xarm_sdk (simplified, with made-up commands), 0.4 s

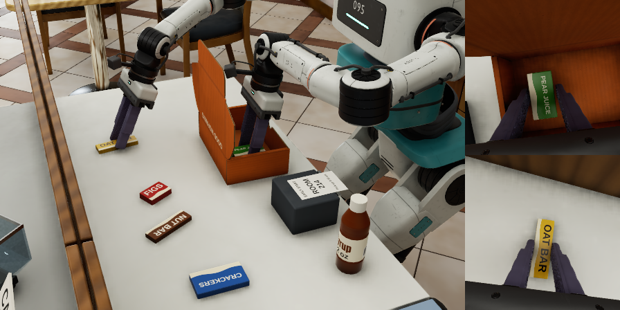R 709 -127 19, 43 7 -90, 15 -99 -1, 30. L 436 59 40, 21 0 -98, -2 -100 0, 47. Base. Camera 849 1114 770, -28 -79 -55, -94 33 0
right.set_servo_cartesian([708.5, -126.9, 18.8, -179.7, -25.5, 8.7])
right.set_gripper_position(199)
left.set_servo_cartesian([435.6, 59.3, 39.8, -179.7, -12.1, -1.0])
left.set_gripper_position(311)
base.move(0.0, 0.0, 0.0)

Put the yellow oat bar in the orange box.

right.set_servo_cartesian([708.5, -126.9, 31.8, -179.7, -25.5, 8.7])
right.set_gripper_position(174)
left.set_servo_cartesian([435.6, 59.4, 56.8, -179.8, -12.2, -1.0])
